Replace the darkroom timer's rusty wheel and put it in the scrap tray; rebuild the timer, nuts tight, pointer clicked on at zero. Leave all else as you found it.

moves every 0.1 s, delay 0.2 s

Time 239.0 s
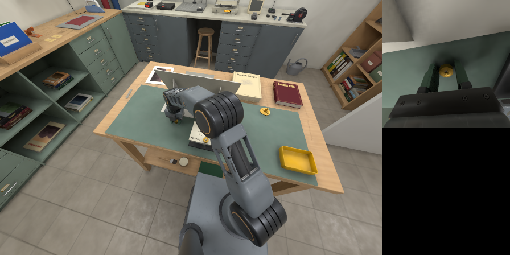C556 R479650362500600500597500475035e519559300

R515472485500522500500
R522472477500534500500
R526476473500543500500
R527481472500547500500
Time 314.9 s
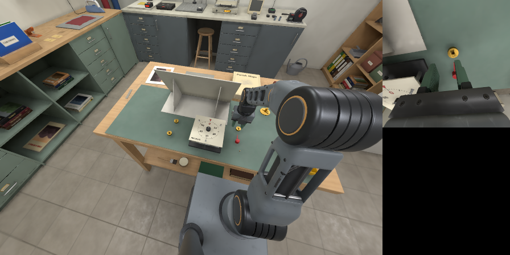C555 R559635347500600500597500475038e552537276

R451487488
R450491487
R453496489
R458501490
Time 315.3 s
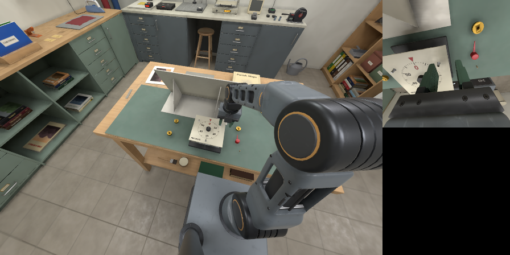C555 R539627341500600500597500475038e547534268

R472507493
R485510496
R494508499
R498504500
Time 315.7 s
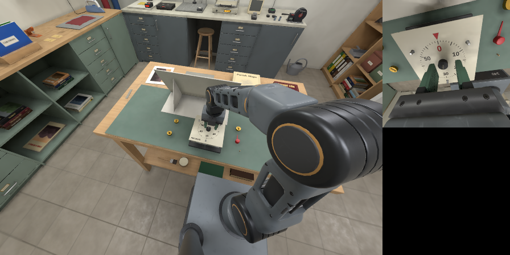C555 R524628338500600500597500475038e544534269

hold
hold
R500505500
R500509500
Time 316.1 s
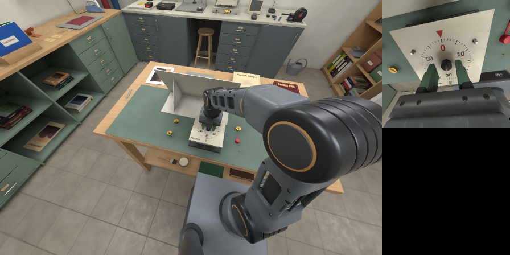C556 R523630338500600500597500475038e544535269

R500510500
R500508500
hold
R500501500
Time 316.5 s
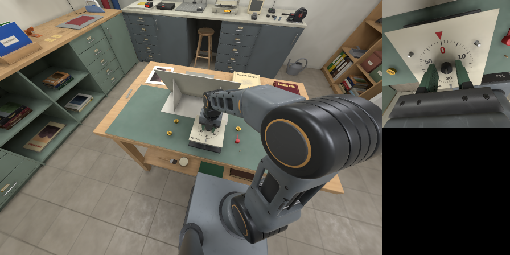C556 R523633338500600500597500475038e543535271

hold
R501500500500500500461
hold
R500500500
hold
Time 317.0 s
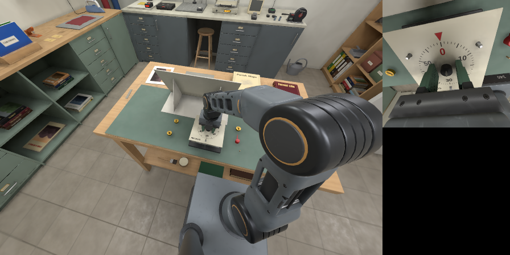C556 R523634338500600500597500475038e543535271

hold
hold
hold
hold
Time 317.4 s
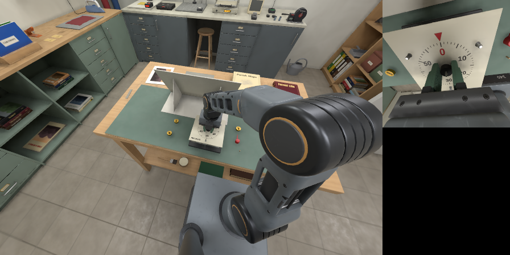C556 R523634338500600500597500475023e543535271

R500489500
R500478500
R500470500
R500468500
R496474501
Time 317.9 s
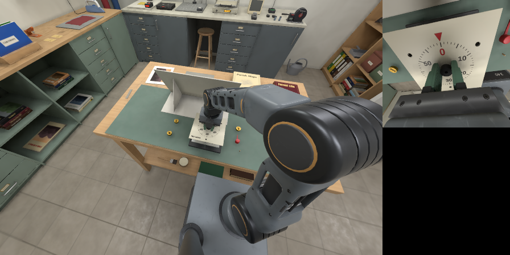C556 R523626338500600500597500475023e544534267

R490483502
R475496504
R460505506
R450510508
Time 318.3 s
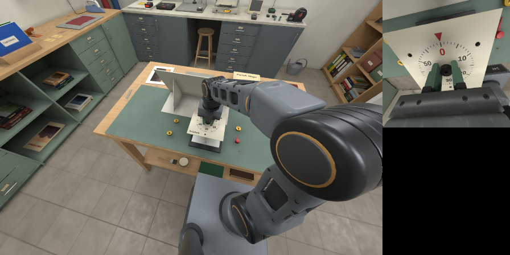C555 R518619338500600500597500475023e543534266

R447512508
R447513508
R446514508
R446515508
